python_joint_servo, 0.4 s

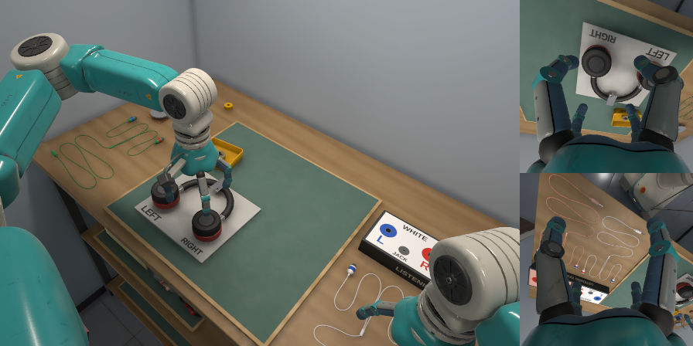R joints 96 52 -67 99 103 -98 -20, 457 -156 977, 0 0 -100, 0 100 0, 126, tips 0 -73 123, 72 0 123, 0 72 123, -72 0 123. L joints 80 77 -60 122 -78 93 -130, 393 283 932, 0 0 -100, -97 24 0, 97, tips 0 55 123, 55 0 124, 0 -55 124, -56 0 124. Torso joints 342. Base. Camera 196 -171 1458, 43 57 -70, 82 -57 5
right.servo_j([1.681, 0.904, -1.165, 1.736, 1.797, -1.709, -0.357])
right.gripper.move(0.126)
right.move_thumb(0.000, -0.073, 0.123)
right.move_index(0.072, 0.000, 0.123)
right.move_middle(0.000, 0.072, 0.123)
right.move_ring(-0.072, 0.000, 0.123)
left.servo_j([1.404, 1.342, -1.052, 2.121, -1.364, 1.632, -2.273])
left.gripper.move(0.097)
left.move_thumb(0.000, 0.055, 0.123)
left.move_index(0.055, 0.000, 0.124)
left.move_middle(0.000, -0.055, 0.124)
left.move_ring(-0.056, 0.000, 0.124)
torso.move(0.342)
base.move(0.000, 0.000, 0.000)

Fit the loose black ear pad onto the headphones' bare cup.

left.servo_j([1.394, 1.486, -0.996, 2.067, -1.293, 1.681, -2.446])
left.gripper.move(0.099)
left.move_thumb(0.000, 0.056, 0.123)
left.move_index(0.057, 0.000, 0.124)
left.move_middle(0.000, -0.056, 0.124)
left.move_ring(-0.057, 0.000, 0.124)
